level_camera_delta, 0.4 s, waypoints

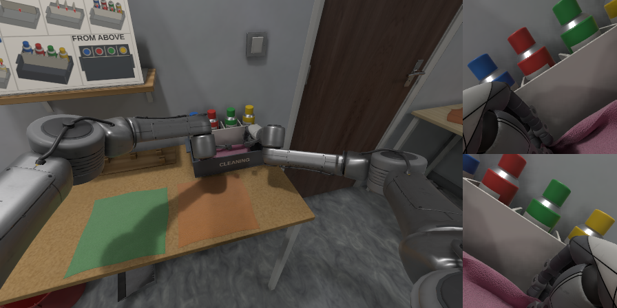R 74 505 716, -16 93 34, -23 -37 90, 5, tips 17 40 134, 25 61 136, 7 62 135, -12 60 131. L -112 504 667, -4 93 38, 28 37 -88, 4, tips 17 -41 134, 25 -59 136, 7 -62 135, -11 -60 132. Base. Head -15 38. Camera 545, 0 62 78, 100 0 0

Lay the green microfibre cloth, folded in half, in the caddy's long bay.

R501498495500500500516t499490500i500510500m500509500r500512500 L502498494500500500515t498509501i499490500m500492500r500490500 B500500500
